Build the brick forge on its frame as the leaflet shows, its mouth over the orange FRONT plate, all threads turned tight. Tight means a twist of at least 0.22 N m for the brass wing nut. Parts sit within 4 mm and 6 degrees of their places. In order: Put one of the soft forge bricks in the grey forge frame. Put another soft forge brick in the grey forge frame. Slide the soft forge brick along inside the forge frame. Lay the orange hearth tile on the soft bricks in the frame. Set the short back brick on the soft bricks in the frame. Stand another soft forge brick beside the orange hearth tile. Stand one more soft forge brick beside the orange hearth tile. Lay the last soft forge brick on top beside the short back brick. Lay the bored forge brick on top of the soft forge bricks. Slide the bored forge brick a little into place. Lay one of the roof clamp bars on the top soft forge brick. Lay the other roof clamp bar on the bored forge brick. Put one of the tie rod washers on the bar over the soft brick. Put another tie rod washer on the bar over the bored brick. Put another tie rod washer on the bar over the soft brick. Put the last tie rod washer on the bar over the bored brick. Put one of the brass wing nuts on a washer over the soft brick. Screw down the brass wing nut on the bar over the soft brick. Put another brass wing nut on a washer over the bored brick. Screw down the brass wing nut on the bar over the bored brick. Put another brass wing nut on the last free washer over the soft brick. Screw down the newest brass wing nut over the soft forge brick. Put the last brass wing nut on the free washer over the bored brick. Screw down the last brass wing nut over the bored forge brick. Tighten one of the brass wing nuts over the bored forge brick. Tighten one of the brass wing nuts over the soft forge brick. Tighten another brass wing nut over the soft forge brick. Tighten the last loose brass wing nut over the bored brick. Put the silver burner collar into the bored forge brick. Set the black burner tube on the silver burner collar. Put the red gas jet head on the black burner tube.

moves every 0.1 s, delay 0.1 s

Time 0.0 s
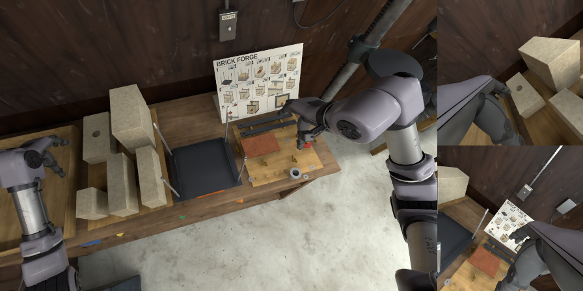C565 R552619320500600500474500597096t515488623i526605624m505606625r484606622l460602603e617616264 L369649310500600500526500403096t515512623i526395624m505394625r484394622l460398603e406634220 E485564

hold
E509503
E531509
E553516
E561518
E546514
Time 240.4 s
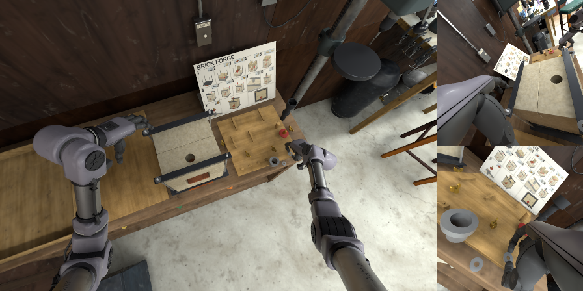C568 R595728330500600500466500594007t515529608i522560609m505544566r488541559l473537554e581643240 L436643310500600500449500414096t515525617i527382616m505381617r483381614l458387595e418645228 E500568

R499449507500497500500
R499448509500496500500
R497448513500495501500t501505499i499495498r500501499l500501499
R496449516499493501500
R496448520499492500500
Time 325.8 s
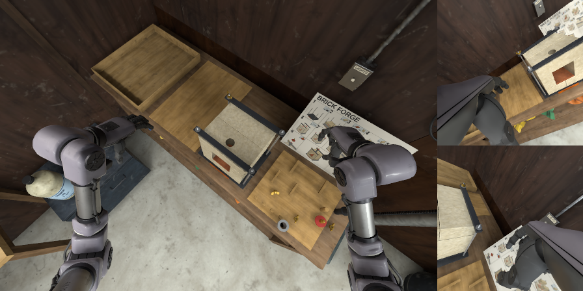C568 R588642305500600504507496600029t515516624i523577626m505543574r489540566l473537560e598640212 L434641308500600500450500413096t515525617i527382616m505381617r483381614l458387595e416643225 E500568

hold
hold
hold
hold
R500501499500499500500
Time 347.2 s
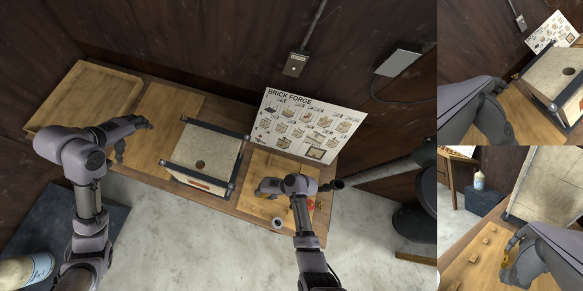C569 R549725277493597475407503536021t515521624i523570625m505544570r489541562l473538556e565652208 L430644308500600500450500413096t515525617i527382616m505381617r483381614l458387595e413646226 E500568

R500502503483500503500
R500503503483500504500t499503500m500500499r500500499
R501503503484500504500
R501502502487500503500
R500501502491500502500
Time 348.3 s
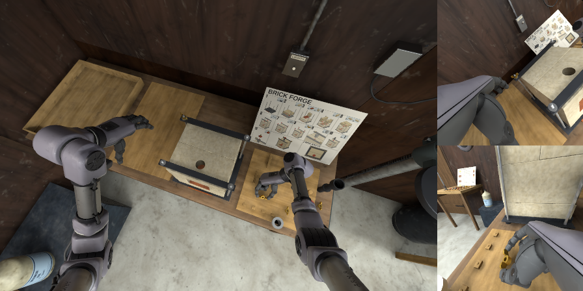C569 R550726277485578439406508534020t513521625i523570625m505544569r489541561l473538556e565648234 L430644308500600500450500413096t515525617i527382616m505381617r483381614l458387595e413645226 E500568

R500501500
R500501501499500500500
R500501500499500500500
R500500500498500500500
R500500500
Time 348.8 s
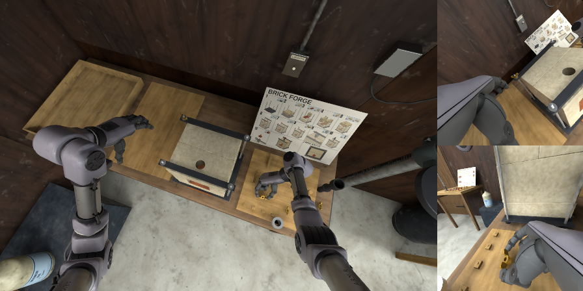C569 R550727277485577438406509534020t513521625i523570625m505544569r489541561l473538556e565647235 L430643308500600500450500413096t515525617i527382616m505381617r483381614l458387595e413645226 E500568

R500501501499499500500
R500501500499499501500
R500500501499500501500
R500500500498500500500
R500501500
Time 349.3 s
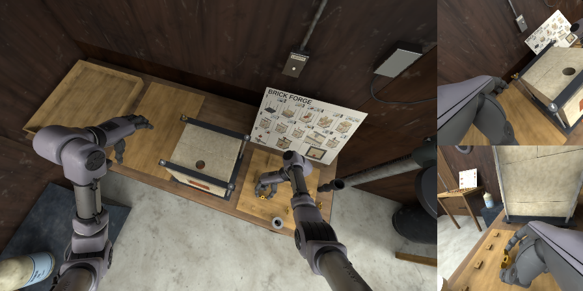C569 R550727277485575436406509533020t513521625i523570625m505544569r489541561l473538556e565646238 L430644308500600500450500413096t515525617i527382616m505381617r483381614l458387595e413646226 E500568

R500501500499500500500
R500500500499500500500
R500500501498500501500t502503499
hold
R500501500499500500500
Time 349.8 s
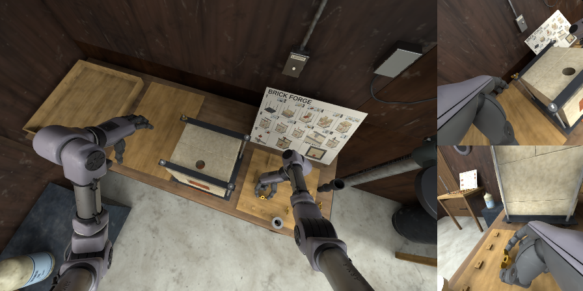C569 R549727277484573433406510532020t514521624i523570625m505544569r489541561l473538556e565645241 L430644308500600500450500413096t515525617i527382616m505381617r483381614l458387595e413645226 E500568

hold
Ri500498500
Rt500501500i500499500
Rt500499500i500501500
hold
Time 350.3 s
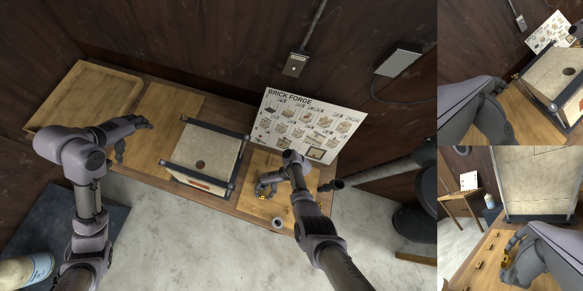C569 R549727277484572433406510532021t515521624i523571626m505544569r489541561l473538556e565645242 L430644308500600500450500413096t515525617i527382616m505381617r483381614l458387595e413646226 E500568

Rt500499500i500501500
Rt500499500i500501500
Rt500497500i500503500
Rt500496500i500504500m500500501r500500501
Rt500497500m500500503r500500503l500500502
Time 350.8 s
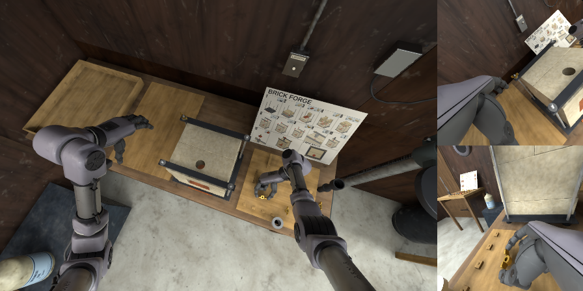C569 R549727277484572433406510532024t514519624i523573626m505544569r489541561l473538556e565645242 L430644308500600500450500413096t515525617i527382616m505381617r483381614l458387595e413645226 E500568

Ri500502500m500500504r500499504
R500499501t501500500l500500503
R500492500505500499500m500500502
R500485499511501498500r500500501
R500483495515501497500m500500501
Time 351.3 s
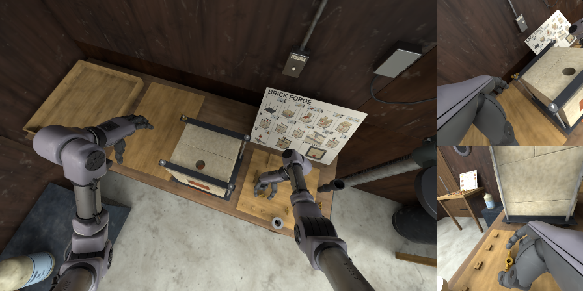C569 R549726278485574435406509533028t515516624i523576626m505544573r489540565l473538559e565646238 L430643309500600500450500413096t515525617i527382616m505381617r483381614l458387595e413645226 E500568

R500484497518500496500
R500486497519500496500
R500489496518500496500
R500492497515500497500
R499495498510500498500
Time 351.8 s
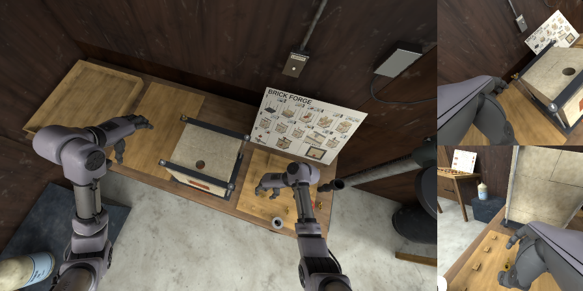C569 R550718277491592462407505535028t515516624i523576626m505544574r489540566l473538559e566652213 L430644308500600500450500413096t515525617i527382616m505381617r483381614l458387595e413645226 E500568

R500497499505500499500
hold
hold
hold
R502487503501503499500t500503500i500496500
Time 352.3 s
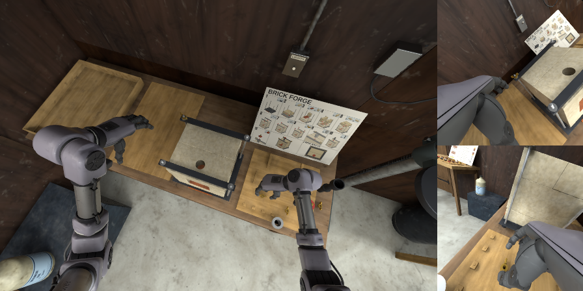C569 R549717277492596472407503536028t515516624i523576626m505544574r489540566l473538559e566652207 L430644308500600500450500413096t515525617i527382616m505381617r483381614l458387595e413645226 E500568

R505477506502507498500t500505500i500495500
R510484509503511498500i500495500
R514497512504515498500t500504500i500495500
R516503514505517497500t500503500
R515504514505517497500t500503500i500497500
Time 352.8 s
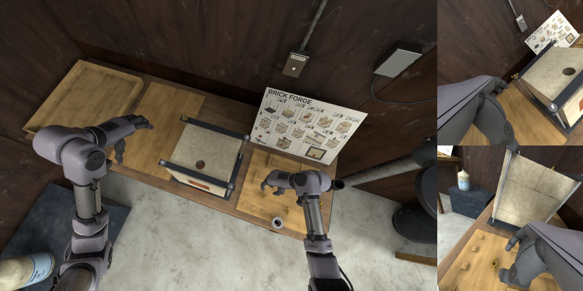C569 R554711282491597478416504553020t515522624i522570626m505544574r489540566l473538559e571651204 L430644308500600500450500413096t515525617i527382616m505381617r483381614l458387595e413645226 E500568

R515505515505518496500t500499500i500499500
R515505515505518496500t500502500i500496499m500500499r500500499l500500499
R515505515506518496500t499500500i500499500m500500501r500500501l500499500
R515505515506517496500t500501500i500499500
R514505514505517496500t500503500i500498500m500500499r500500499l500500499
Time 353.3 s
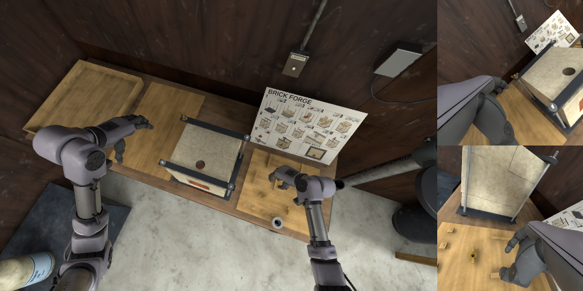C569 R563714291493599490438503579016t515523624i522566625m505543574r489540566l473537559e573651200 L430644308500600500450500413096t515525617i527382616m505381617r483381614l458387595e413645226 E500568

R514505514505517496500t500502500i500501500m500500499r500501500l500501500
R515505515506518496500m500500499r500501500
R514505514505517497500m500500501r500500501l500500501
R511505511504514497500
R508503509503510497500
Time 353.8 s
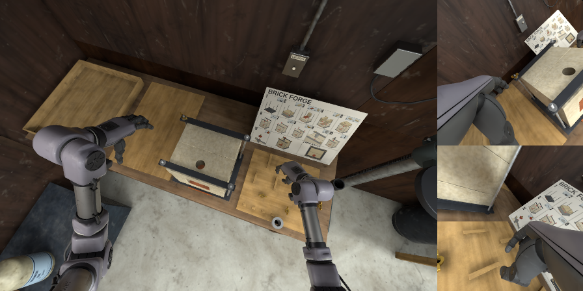C569 R571716299497600501466498594015t515525624i522567625m505544574r489541566l473538559e571651199 L430644308500600500450500413096t515525617i527382616m505381617r483381614l458387595e413645226 E500568

R504502504502505498500
R501501502501502499500
hold
R500500500
hold
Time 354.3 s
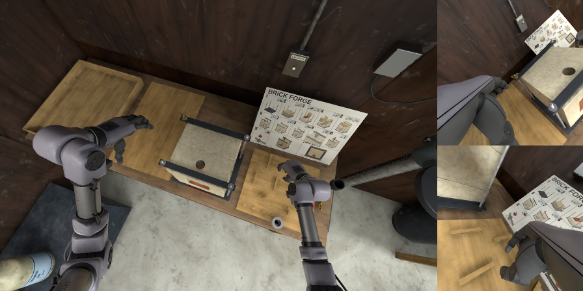C569 R572717301499600503473497596015t515525624i522567625m505544574r489540566l473538560e568652199 L430644308500600500450500413096t515525617i527382616m505381617r483381614l458387595e413645226 E500568

hold
B500503497
B500513488
R499500500 B500527475
B500541462
B500551452
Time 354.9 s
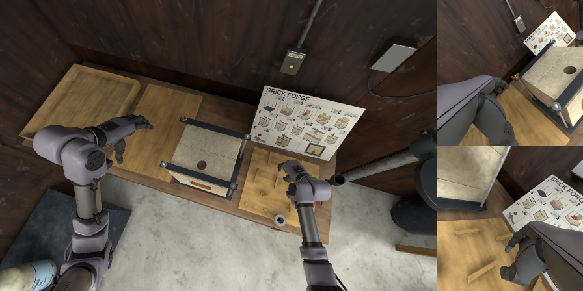C568 R580715296499600503475497597015t515525624i522567625m505544574r489540566l473538560e575649196 L437642307500600500448500415096t515525617i527382616m505381617r483381614l458387595e420643224 E500568

B501557447
B501559445
B501557446
B501553450
B501544458
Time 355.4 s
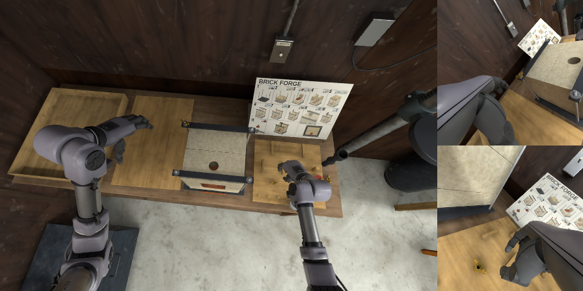C568 R573716298499600503474497597015t515525624i522567625m505544574r489540566l473538560e571651198 L431643308499600500449500414096t515525617i527382616m505381617r483381614l458387595e416645224 E500568

B500534468
B500521480
hold
hold
hold
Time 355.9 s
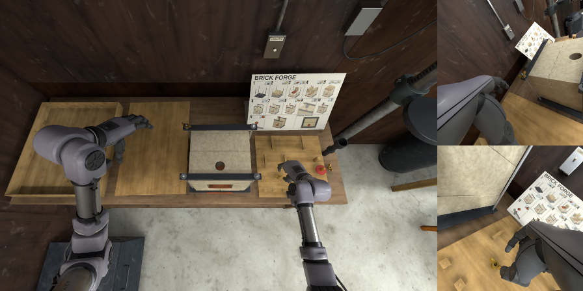C569 R575717304499600503473497596015t515525624i522567625m505544574r489540566l473538560e571652202 L433644312499600500450500413096t515525617i527382616m505381617r483381614l458387595e416646230 E500568

hold
hold
hold
R497511498
R494521497
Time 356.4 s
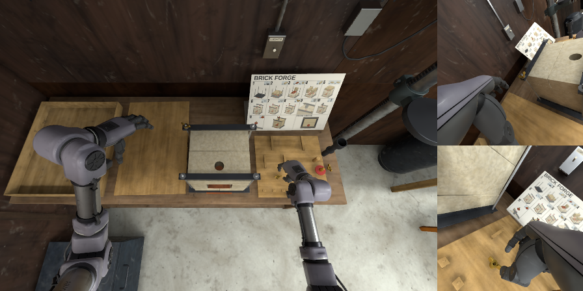C569 R575717304499600503473497596015t515525624i522567625m505544574r489540566l473538560e571652203 L433644312500600500450500413096t515525617i527382616m505381617r483381614l458387595e416646230 E500568

R494523497
R498520499500501500500
R500512500
hold
hold
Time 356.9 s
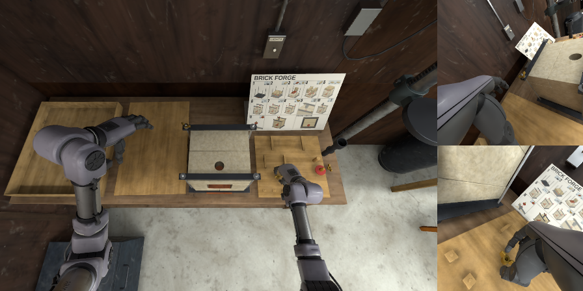C569 R573727303499600503474497596015t515525624i522567625m505544574r489540566l473538560e568652205 L433644312500600500450500413096t515525617i527382616m505381617r483381614l458387595e416646230 E500568

Rt500501500i500499500
Rt500505500i499496500
hold
Rt500504500i500495500
Rt500504500i500495500
Ri500495500
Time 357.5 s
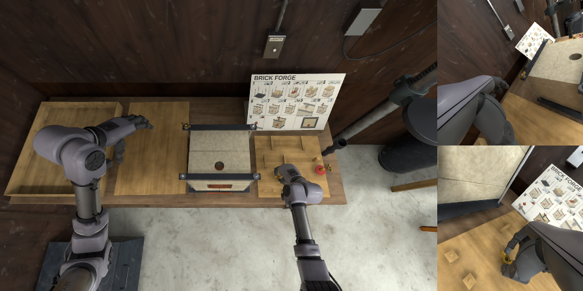C569 R573727303499600503474497596008t515530624i522562626m505544574r489540566l473538560e568652205 L433644312500600500450500413096t515525617i527382616m505381617r483381614l458387595e416646230 E500568

Rt500503500i500495500
Rt501500500i500499500
Rt501504499i500495498m500500499r500500499l500500499
Rt501509497i499491496m500500497r500500497l500500497
Rt501512497i499489496
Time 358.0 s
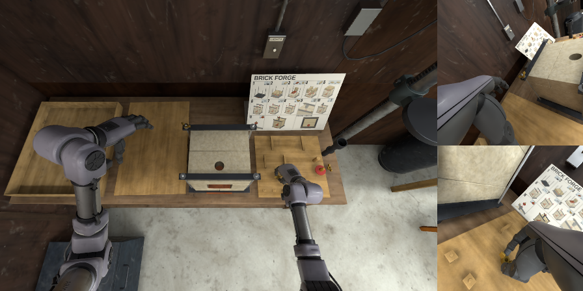C569 R573727303499600503474497596005t515532624i522560626m505544574r489540566l473538559e568652205 L433644312500600500450500413096t515525617i527382616m505381617r483381614l458387595e416646230 E500568

Rt501511497m500500497r500500497
Rm500500497r500500497l500500498
Rm500500497l500500498
Rm500500497r500500497l500500498
R500500500m500500497r500500497l500500498
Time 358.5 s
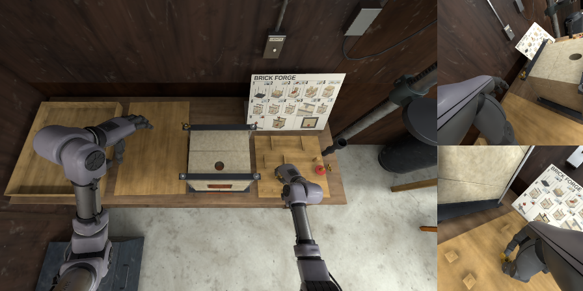C569 R573727303499600503474497596003t514533624i521558625m505544569r489540561l473538555e568652205 L433644312500600500450500413096t515525617i527382616m505381617r483381614l458387595e416646230 E500568

R500497500
R500491500m500500497r500501497l500501498
R500481500t501505499i499496499m500500497
R500470501t501503499i500497499m500501498r500501499
R501459503t501504499i500496499r500501500l500501499
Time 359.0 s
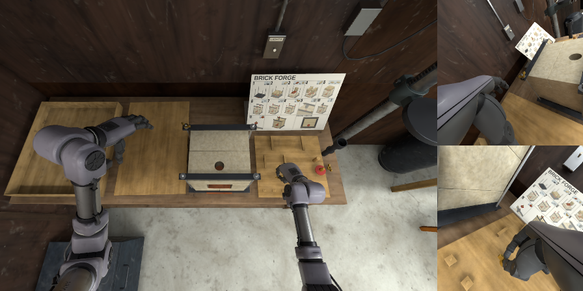C569 R573721303499600503474497596000t515538623i521553624m505544564r488541557l473538553e568652203 L433644312500600500450500413096t515525617i527382616m505381617r483381614l458387595e416646230 E500568

R502452504t501505498i500495498
R503449506500501500500t501506498m500500499r500501499l500501499
R503450508i500495498l500501499
R504449511500501501500r500501499
R504450512500502501500
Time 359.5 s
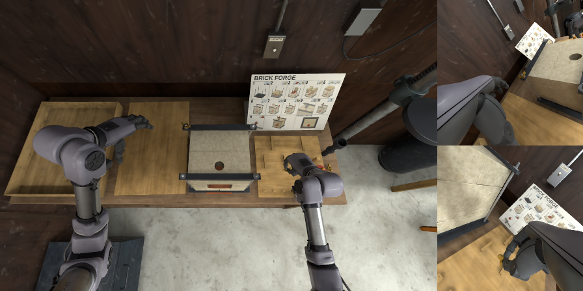C569 R575694306499600503475496597000t515538623i521553624m505544563r488542556l472540551e573651201 L433644312500600500450500413096t515525617i527382616m505381617r483381614l458387595e416646230 E500568

R506450514
R506452515499502500500
R507452517499502500500
R506454518500502500500
R507454519500503500500t501504499i500496499
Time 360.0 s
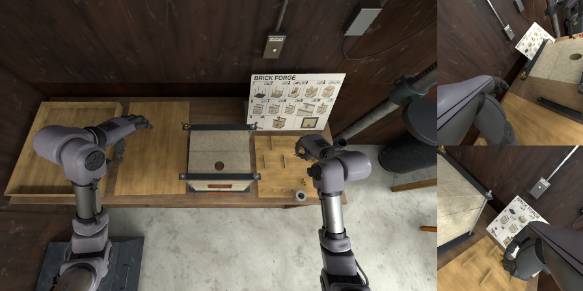C569 R578667315499600503479497598000t515538623i521553624m505544563r488543556l472540551e582649213 L433644312500600500450500413096t515525617i527382616m505381617r483381614l458387595e416646230 E500568

R507455519500503500500t500501500i500499500
R506464515t500499500i500501500m500500501r500499501l500500501
R504474511500501500500m500500502r500499502l500499502
R502487505t500501500i500499500m500500503r500499503
Rt500503500i500497500
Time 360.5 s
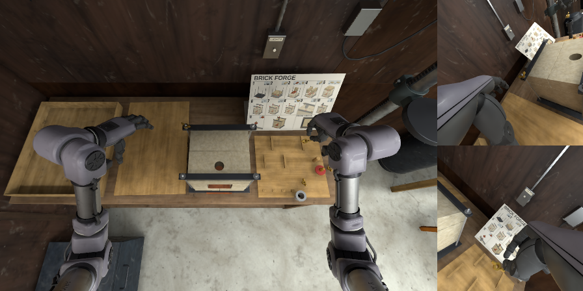C569 R581648323499600504483496598000t515538623i521553624m505544564r488542557l472540552e587645229 L433644312500600500450500413096t515525617i527382616m505381617r483381614l458387595e416646230 E500568

R500500500t499497502i500504502m500499509r500498508l501498507
Rt500499501i500501501
Rt500502501i500498501
R500500500t500505500r500500502
Rt500503500m500500501
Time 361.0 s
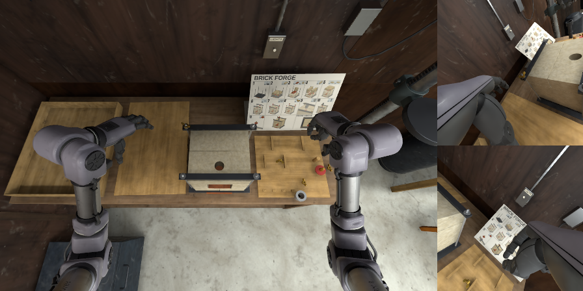C569 R581648323499600504482496598000t515539624i521553626m505543574r489540566l473537559e587645230 L433644312500600500450500413096t515525617i527382616m505381617r483381614l458387595e416646230 E500568

R500499500t500495500i501506500
R500498500t500491500i501513501
R500498500t500488500i501513500
Rt500488500i501512500
Rt500490500i501508499
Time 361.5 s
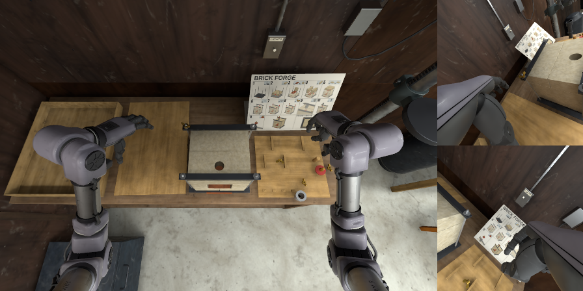C569 R581647323499600504482496598008t515530624i522563626m505543574r489540566l473537560e588645231 L433644312500600500450500413096t515525617i527382616m505381617r483381614l458387595e416646230 E500568

hold
hold
B501498504
B506490517
B514481535
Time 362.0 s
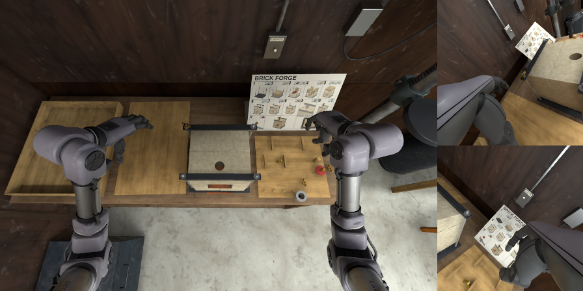C569 R580647323499600503482496598019t515523624i523570625m505543574r489540566l473537560e588645231 L433644312500600500451500413096t515525617i527382616m505381617r483381614l458387595e416646230 E500568

B519474548
B520473550
B516478541
B509487524
hold
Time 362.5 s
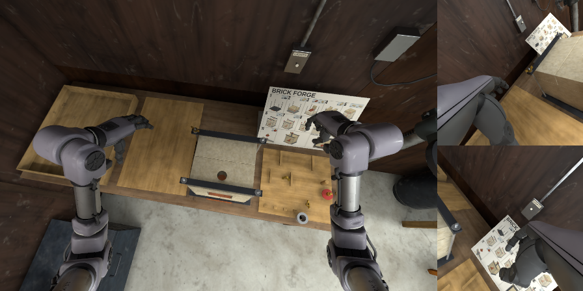C569 R580646318499600503481496598019t515523624i523570625m505543574r489540566l473537560e587644224 L432642305500600500451500413096t515525617i527382616m505381617r483381614l458387595e415644222 E500568

hold
hold
hold
hold
R500513495502497497500
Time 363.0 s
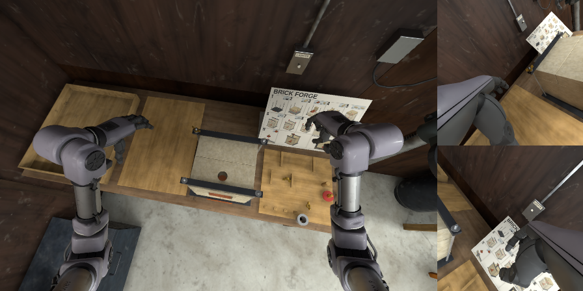C569 R580646316499600504482496598019t515523624i523570625m505543574r489540566l473537560e587644224 L432642305500600500450500413096t515525617i527382616m505381617r483381614l458387595e415644223 E500568

R500527490504493494500
R500538486506490493500
R501544485507489491500
R500548482508488490500
R500547482508488491500
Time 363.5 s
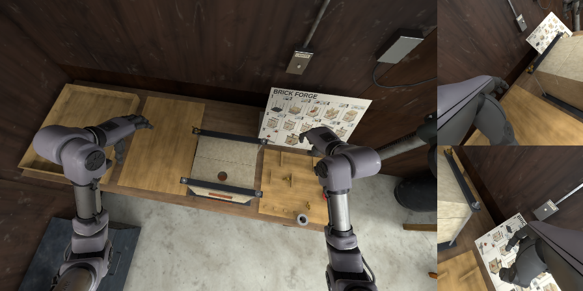C569 R581664310511598514466491594019t515522624i523570625m505543574r489540566l473537560e585647209 L432642305500600500450500413096t515525617i527382616m505381617r483381614l458387595e415644223 E500568

R501548482508488490500
R501548483508488490500
R500547483507488491500
R501547483507488491500
R501547483508488490500
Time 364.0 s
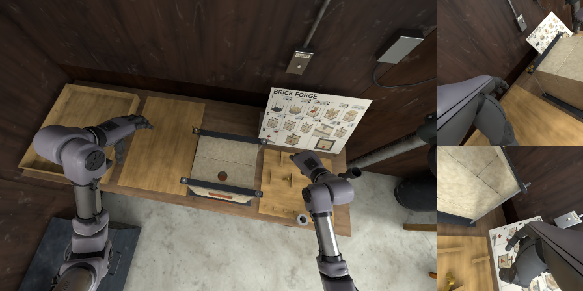C569 R582690301523592532443487581019t515522624i523570625m505543574r489540566l473537560e580647189 L432642305500600500450500413096t515525617i527382616m505381617r483381614l458387595e415644223 E500568

R501548482508488490500
R501548482507488490500
R502545484507488491500
R502536487506490493500
R502525490504493494500
